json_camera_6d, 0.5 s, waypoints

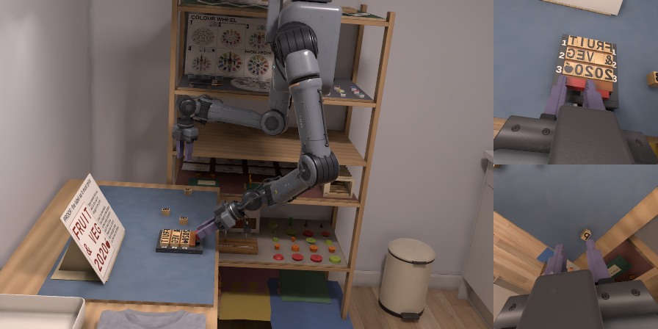R -248 -33 2188, -7 94 33, -81 -25 53, 33. L -153 226 1852, -84 52 15, -3 -33 94, 29. Base. Camera 920, 8 -94 -33
{"right": {"position": [-0.248, -0.033, 2.188], "rotation": [-0.586, 0.231, -0.777, -0.807, -0.251, 0.534], "gripper": 0.033}, "left": {"position": [-0.153, 0.226, 1.852], "rotation": [-0.539, -0.788, -0.299, -0.034, -0.334, 0.942], "gripper": 0.029}, "base": [0.000, 0.000, 0.000]}

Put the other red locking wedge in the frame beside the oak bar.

{"right": {"position": [-0.248, -0.033, 2.188], "rotation": [-0.586, 0.231, -0.777, -0.807, -0.251, 0.534], "gripper": 0.033}, "left": {"position": [-0.153, 0.227, 1.852], "rotation": [-0.539, -0.788, -0.298, -0.035, -0.332, 0.943], "gripper": 0.019}, "base": [0.000, 0.000, 0.000]}
